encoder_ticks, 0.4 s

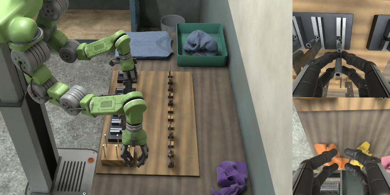R joints 28 9 73 37 43 -144 23, 508 -489 218, 0 -26 -97, 100 1 0, 13, tips 18 -15 146, 18 14 147, -18 15 147, -18 -14 147. L joints -14 -30 68 82 122 141 48, 448 117 119, 18 0 -98, 0 100 0, 0, tips 18 5 146, 18 -7 146, -18 -5 145, -18 5 145. Torso joints 757. Base. Camera 611 -1375 1369, -4 73 -68, 100 5 -2
2366,2146,2875,2473,2537,407,2307,13,18,-15,146,18,14,147,-18,15,147,-18,-14,147,1889,1703,2825,2978,3442,3653,2598,0,18,5,146,18,-7,146,-18,-5,145,-18,5,145,757,0,0,2048

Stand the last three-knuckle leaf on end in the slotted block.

2366,2148,2873,2472,2536,409,2307,13,18,-14,146,18,14,147,-18,14,147,-18,-14,147,1877,1680,2767,3062,3481,3580,2654,0,18,-10,137,18,15,133,-18,17,133,-18,-16,133,757,0,0,2048
